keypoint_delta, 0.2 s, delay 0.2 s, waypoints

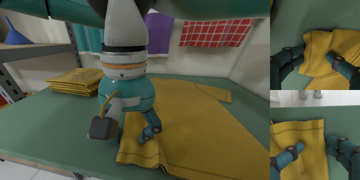R -13 189 125, 1 100 0, -99 1 15, 41, tips 0 -29 145, 12 29 146, -12 29 147. L -37 189 395, 1 100 0, 93 0 38, 40, tips 0 29 145, 12 -28 146, -12 -29 146. Base. Head 10 30. Camera 1066, 0 50 87, 100 0 0

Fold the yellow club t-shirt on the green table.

R494502504513500494487500498t500493501i500505500m500505500 L495504498512500505484500495t500509500i500494500m500495500 B499500500 E498499
